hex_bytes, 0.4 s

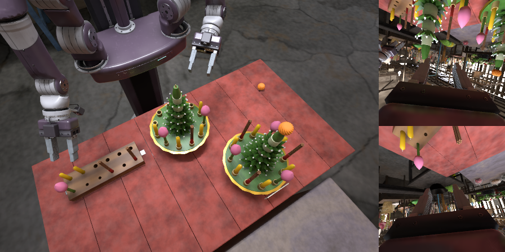R -398 592 203, -2 68 -74, 100 0 -2, 52. L 34 516 493, -26 38 -89, 96 -1 -29, 56. Base. Camera 1662, 0 89 47, 100 0 0

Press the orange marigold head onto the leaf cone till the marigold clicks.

8017FE7FC800800800736A4AA7F60848A8236A467E800800800
